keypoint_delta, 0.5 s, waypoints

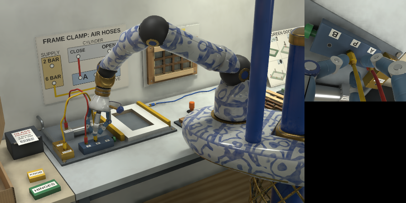R -237 701 1399, -22 96 -14, -81 -27 -52, 21, tips 0 -19 147, 15 9 146, -16 9 147. Base. Camera 1587, -1 38 92, 100 2 0

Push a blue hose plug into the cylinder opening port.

R500498500503501502496499498t500499500i502501500m499501500 B500500500
